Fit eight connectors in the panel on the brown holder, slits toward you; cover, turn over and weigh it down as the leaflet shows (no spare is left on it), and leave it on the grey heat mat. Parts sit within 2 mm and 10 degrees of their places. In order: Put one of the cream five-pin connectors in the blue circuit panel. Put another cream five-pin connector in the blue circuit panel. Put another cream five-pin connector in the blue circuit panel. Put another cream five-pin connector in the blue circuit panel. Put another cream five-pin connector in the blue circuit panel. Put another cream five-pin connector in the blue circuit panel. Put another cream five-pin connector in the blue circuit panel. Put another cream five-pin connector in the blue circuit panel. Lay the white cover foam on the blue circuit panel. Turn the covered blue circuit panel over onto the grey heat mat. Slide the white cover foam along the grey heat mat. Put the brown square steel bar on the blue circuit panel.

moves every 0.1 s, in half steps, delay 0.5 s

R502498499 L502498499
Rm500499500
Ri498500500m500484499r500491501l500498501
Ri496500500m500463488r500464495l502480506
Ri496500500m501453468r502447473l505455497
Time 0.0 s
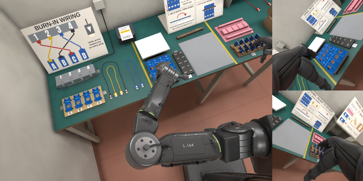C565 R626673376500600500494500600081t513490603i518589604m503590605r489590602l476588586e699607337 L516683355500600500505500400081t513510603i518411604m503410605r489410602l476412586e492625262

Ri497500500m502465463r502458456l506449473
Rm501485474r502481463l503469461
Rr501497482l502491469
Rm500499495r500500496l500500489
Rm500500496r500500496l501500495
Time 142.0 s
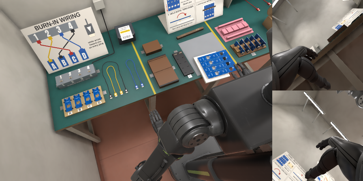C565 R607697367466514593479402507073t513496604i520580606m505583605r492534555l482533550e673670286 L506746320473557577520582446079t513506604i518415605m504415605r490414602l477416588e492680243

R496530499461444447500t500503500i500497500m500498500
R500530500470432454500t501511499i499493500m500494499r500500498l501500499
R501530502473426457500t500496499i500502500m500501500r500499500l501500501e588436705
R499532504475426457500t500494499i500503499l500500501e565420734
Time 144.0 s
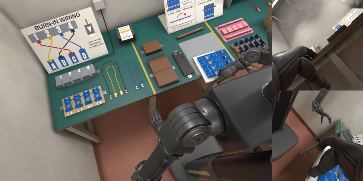C565 R604728370496600508410500457064t514501604i520577605m505577605r492534556l482533550e684660341 L507746320473558577520582446079t513506604i518415605m504415605r490414602l477416588e492680243

R483498543
R483498543t499500500
R484500539
R485500535t500501500
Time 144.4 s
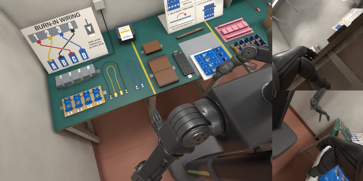C565 R602728376496600508410500457064t513501604i520577605m505577605r492534556l482533550e680663344 L507746320473558577520582446079t513506604i518415605m504415605r490414602l477416588e492680243

R488498528
R491498522
hold
hold
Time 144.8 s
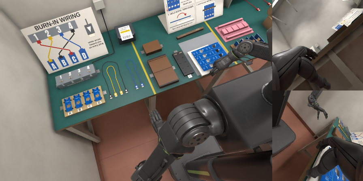C565 R599728384496600508410500457065t512500605i520577605m505577605r492534556l482533550e675667347 L507746320473558577520582446079t513506604i518415605m504415605r490414602l477416588e492680243

hold
R501496498i500498500m500499500
R502486492t500506500i500492500m500494500
R504470487t500511500i500487500m500488500
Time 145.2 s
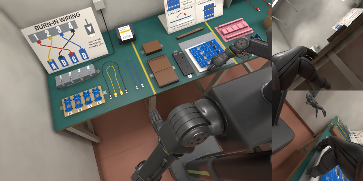C565 R597728390496600508410500457064t512501605i520577605m505577605r492534556l482533550e671669350 L506746320473558577520582446079t513506604i518415605m504415605r490414602l477416588e492680243

R503448488t500511500i500487500m500488500
R500432500500504500500t500511500i500489500m500488500
R490430528499520502500t500509500i500495500m500495500
R479438556499540504500t500503500i500497500m500495500
